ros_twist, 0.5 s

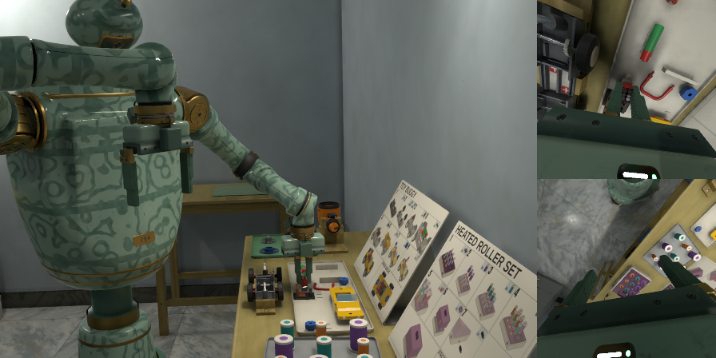R 387 -139 386, 0 0 -100, 0 100 0, 110. L 289 411 37, 0 1 -100, 67 74 0, 16. Base. Camera 1130 -748 569, -62 76 -17, 78 63 -4

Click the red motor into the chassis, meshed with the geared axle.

right_twist: {linear: {x: 0.000, y: 0.000, z: 0.000}, angular: {x: 0.00, y: 0.00, z: 0.00}}
right_gripper: {position: 0.110}
left_twist: {linear: {x: -0.041, y: -0.022, z: 0.100}, angular: {x: 0.00, y: -0.05, z: -0.38}}
left_gripper: {position: 0.009}
cmd_vel: {linear: {x: 0.000, y: 0.000}, angular: {z: 0.000}}
